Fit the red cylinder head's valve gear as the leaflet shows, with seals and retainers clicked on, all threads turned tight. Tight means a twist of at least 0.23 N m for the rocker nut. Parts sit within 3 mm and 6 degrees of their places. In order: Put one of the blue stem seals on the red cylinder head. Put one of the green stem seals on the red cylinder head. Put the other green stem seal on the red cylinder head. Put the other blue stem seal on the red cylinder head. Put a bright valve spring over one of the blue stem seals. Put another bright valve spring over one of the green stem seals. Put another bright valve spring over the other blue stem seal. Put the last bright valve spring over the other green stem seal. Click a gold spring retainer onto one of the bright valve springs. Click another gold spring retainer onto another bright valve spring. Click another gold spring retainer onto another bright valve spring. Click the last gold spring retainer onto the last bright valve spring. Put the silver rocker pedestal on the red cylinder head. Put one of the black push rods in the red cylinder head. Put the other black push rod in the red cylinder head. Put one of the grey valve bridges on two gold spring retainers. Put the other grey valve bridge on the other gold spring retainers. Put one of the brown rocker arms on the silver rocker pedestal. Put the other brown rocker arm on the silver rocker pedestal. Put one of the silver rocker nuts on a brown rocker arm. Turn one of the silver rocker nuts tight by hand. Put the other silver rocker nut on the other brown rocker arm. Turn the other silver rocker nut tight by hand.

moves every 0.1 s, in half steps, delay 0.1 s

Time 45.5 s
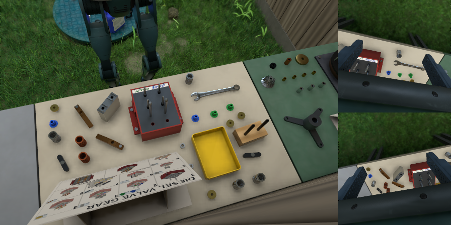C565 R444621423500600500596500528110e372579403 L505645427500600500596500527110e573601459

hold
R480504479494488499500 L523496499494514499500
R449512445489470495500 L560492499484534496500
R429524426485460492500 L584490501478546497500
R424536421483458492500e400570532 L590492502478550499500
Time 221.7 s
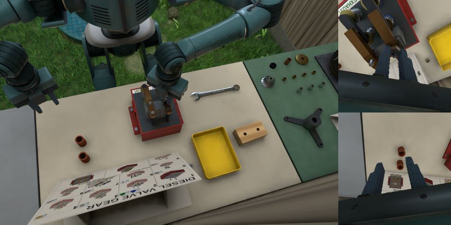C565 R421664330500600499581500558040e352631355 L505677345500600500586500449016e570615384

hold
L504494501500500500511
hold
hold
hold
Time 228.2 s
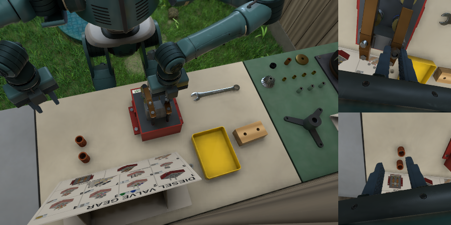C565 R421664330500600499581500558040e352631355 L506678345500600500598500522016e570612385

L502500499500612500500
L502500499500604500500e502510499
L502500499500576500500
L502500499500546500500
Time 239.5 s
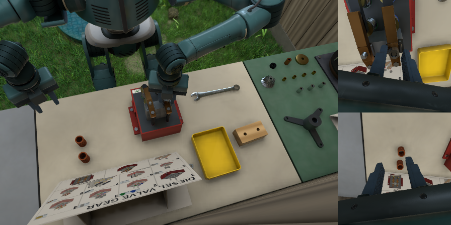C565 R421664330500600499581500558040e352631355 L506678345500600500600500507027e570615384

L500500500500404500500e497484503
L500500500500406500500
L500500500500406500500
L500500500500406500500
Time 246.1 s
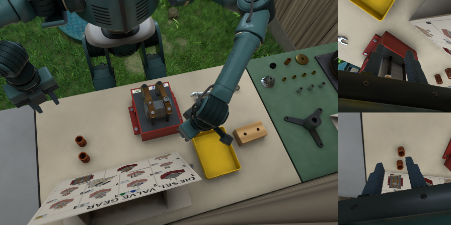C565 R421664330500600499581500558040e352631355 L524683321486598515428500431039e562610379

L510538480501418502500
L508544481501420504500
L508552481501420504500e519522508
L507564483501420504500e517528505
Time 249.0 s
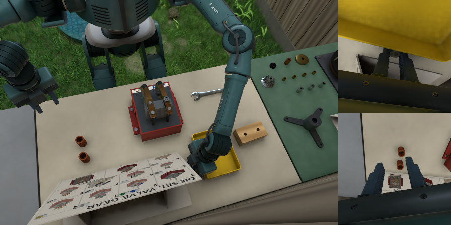C565 R421664330500600499581500558040e352631355 L530722301476597491533500406018e558636372

hold
L500470500
L500440500
L505432506
L510444515
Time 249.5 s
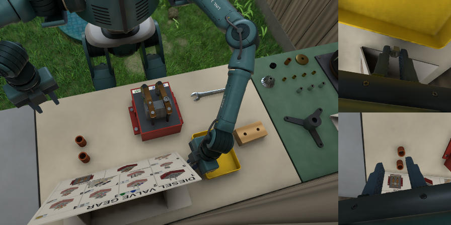C565 R421664330500600499581500558040e352631355 L530712301476597491533500406018e560630374

L523468534
L534488554500504500500
L534496575500530500500
L530492588500560500500
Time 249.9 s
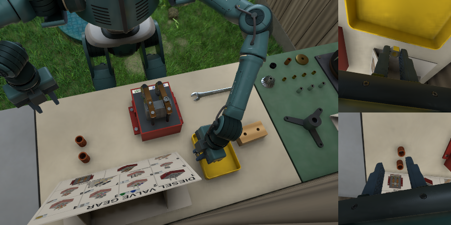C565 R421664330500600499581500558040e352631355 L535708310476597492530499405018e567625379

L528490594502574501500
L528492596502576501500
L528498596500576500500
L530502596500576500500e534490548
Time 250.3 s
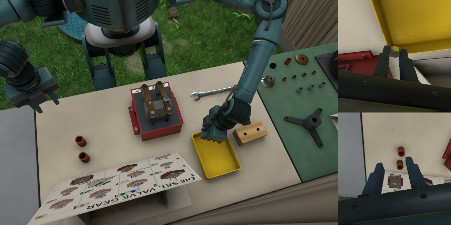C565 R421664330500600499581500558040e352631355 L541706330475597505478499402018e578623390

L530506595501576498500e530490546
L528514588502572499500
L519548556502546499500e517534520
L508580521e505554497
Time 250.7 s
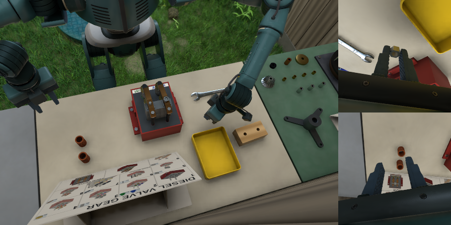C565 R421664330500600499581500558040e352631355 L547708348481597517432500427018e585622401

L502576501
L499548498
L500522500
hold
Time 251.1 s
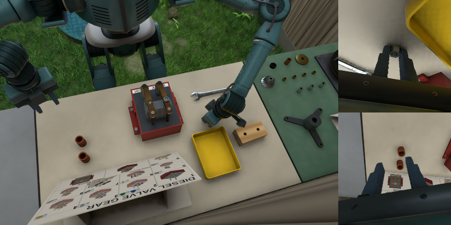C565 R421664330500600499581500558040e352631355 L548721349482597518430500429018e585631399

hold
hold
L500506500500500500511
hold
hold
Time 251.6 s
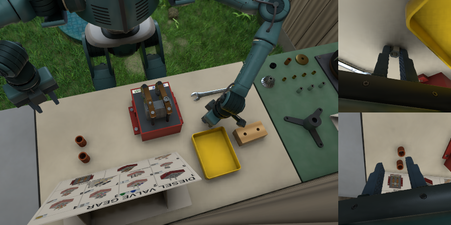C565 R421664330500600499581500558040e352631355 L548721350482597518430501429023e585631399

hold
L497484497
L497448497
L498422499495500496500
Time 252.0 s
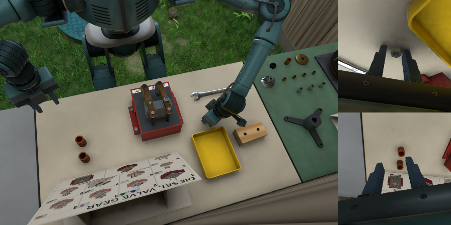C565 R421664330500600499581500558040e352631355 L548721350482597518430500429029e585630400

L500418500487500488500
L502454501481500480510
L502512499478498477500
L500540500481500480500
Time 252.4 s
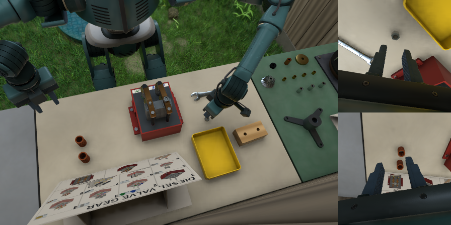C565 R421664330500600499581500558040e352631355 L548706349490599509430500429033e587622405

L500530500489500488500e504516501
L500512500495500494500e502514501
Re499494502 Le503508503
L500502500
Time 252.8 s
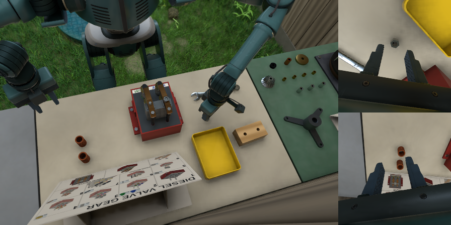C565 R421664330500600499581500558040e352631355 L548712349500600500430500428039e588624405

hold
hold
hold
L501512498500474500500
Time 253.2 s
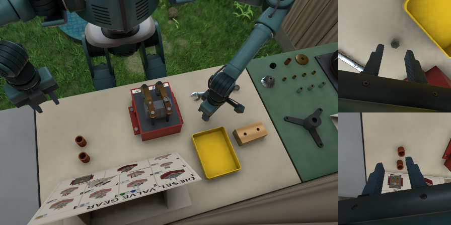C565 R421664330500600499581500558040e352630355 L548712349500600500430500429039e588625405

L501526498500450500500
L500534500500440500500
L498532499500444500500
L498530499500464500500
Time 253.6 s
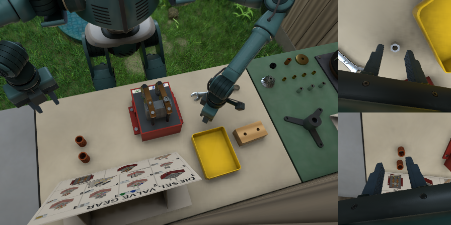C565 R421664330500600499581500558040e352630355 L548717349500600500453500412039e587627404

L500528500500486500468
L500518500
L500506500
hold
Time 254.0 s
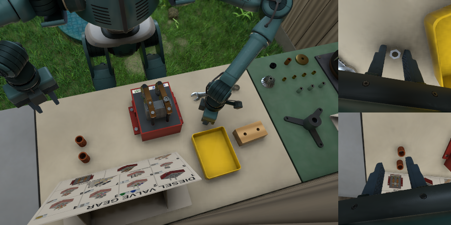C565 R421664330500600499581500558040e352630355 L548722349500600500468500405022e587630402

hold
hold
L500494500
L500456500e505474512
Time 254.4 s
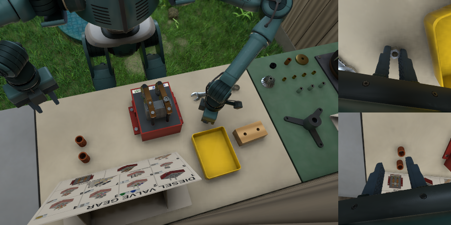C565 R421664330500600499581500558040e352630355 L548722349500600500468500405016e587630402

L498414499500498500500e505456518
L484396497500490500500e502452515
L470398497500480500500e494454505
L454404495500472500500
